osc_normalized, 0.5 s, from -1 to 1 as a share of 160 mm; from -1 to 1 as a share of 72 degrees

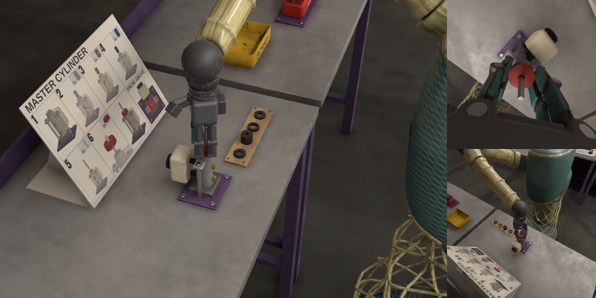R 655 115 150, 0 0 -100, 40 -92 0, 40. Base. Camera 298 1273 1227, 19 -72 -67, -97 -26 0

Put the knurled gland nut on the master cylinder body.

[0.001, 0.000, -0.002, 0.001, 0.001, -0.828, 0.99, 0.000, 0.000, 0.000]
